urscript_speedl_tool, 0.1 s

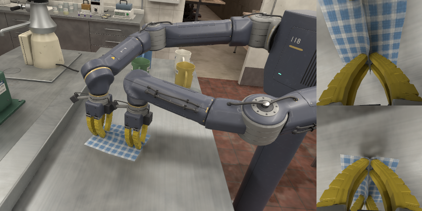R -168 536 642, 0 100 0, 34 0 94, 1. L -32 536 593, 1 100 0, 33 0 94, 1. Camera 542, 5 53 85, 100 -9 0

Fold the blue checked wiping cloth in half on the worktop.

speedl(in_tool([0.000, -0.005, -0.015, 0.00, 0.00, 0.00]), a=5) # right
rq_move(253) # right
speedl(in_tool([0.000, -0.005, -0.015, -0.01, 0.04, 0.00]), a=5) # left
rq_move(253) # left
